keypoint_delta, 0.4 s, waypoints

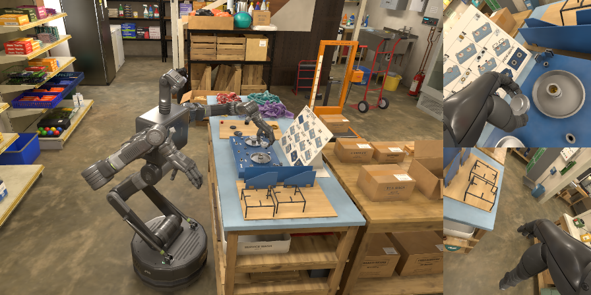R -118 719 1004, 0 100 0, 97 0 -26, 96, tips 15 -12 123, 21 106 124, 4 106 125, -13 107 122, -28 104 102. L 275 840 1558, -1 100 0, -92 -1 38, 39, tips 15 -19 124, 23 -73 125, 6 -73 125, -10 -43 56, -22 -42 51. Base. Camera 962, 2 49 87, 100 -3 0

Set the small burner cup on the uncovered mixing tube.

R500500498500500500500500500 L474510430514500496486500504t501485497i499507499m500507498r500500500l500500500 B500500500
